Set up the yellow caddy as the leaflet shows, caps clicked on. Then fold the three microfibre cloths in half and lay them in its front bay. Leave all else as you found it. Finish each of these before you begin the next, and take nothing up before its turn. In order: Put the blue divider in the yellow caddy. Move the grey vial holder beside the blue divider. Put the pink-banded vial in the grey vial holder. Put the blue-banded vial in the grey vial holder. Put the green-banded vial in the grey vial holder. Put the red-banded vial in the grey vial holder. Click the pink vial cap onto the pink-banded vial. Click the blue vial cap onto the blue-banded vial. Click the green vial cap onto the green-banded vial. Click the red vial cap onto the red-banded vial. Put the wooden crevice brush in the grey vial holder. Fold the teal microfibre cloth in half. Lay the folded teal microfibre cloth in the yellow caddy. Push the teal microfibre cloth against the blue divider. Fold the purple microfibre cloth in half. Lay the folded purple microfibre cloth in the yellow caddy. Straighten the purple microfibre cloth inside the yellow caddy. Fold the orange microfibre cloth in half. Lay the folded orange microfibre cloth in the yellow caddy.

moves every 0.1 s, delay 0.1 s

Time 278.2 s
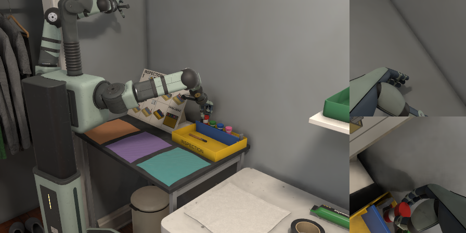C523 R542666656504600503563495578025t513520604i520558605m505559605r492536546e513593571 L430535709526558577519575437080t512507604i518415606m503414605r489414602e364539632

R497500499
R498500499
R499501499
hold
R499501500
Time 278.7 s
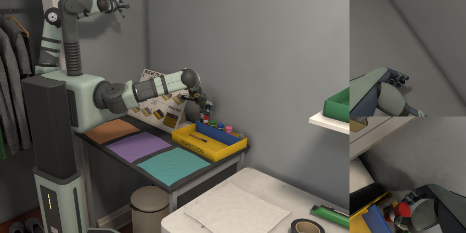C523 R541667656506600502563495578025t513520604i520558605m505559605r492536546e513593572 L430535709526558577519575437080t512507604i518415606m503414605r489414602e364539632

R498501500
R498501500
R499501499
R499501499
R499501499
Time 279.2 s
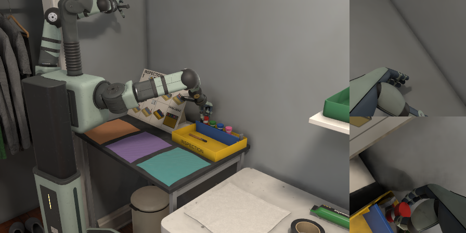C523 R541668656506600502563495578025t513520604i520558605m505559605r492536546e513593572 L430535709526558577519575437080t512507604i518415606m503414605r489414602e364539632

R498501500
R498501500
R498501500
R499501499
R499501499
